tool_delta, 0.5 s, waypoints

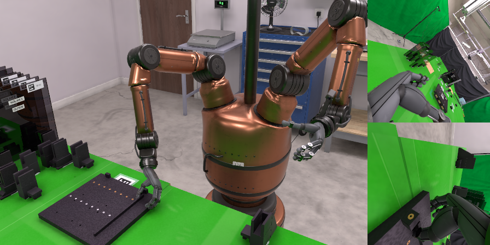R -165 747 960, -52 75 -41, 77 20 -60, 51, tips 12 7 105, 18 71 105, 4 71 105, -10 65 102. L 262 411 772, -96 -17 -20, -13 -36 92, 81, tips 13 10 103, 18 -89 104, 3 -89 105, -11 -90 102. Camera 768, -2 42 91, 100 4 0

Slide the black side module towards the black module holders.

R573546429517505517485t503536491i500477496m500487497r500500500 L500501500
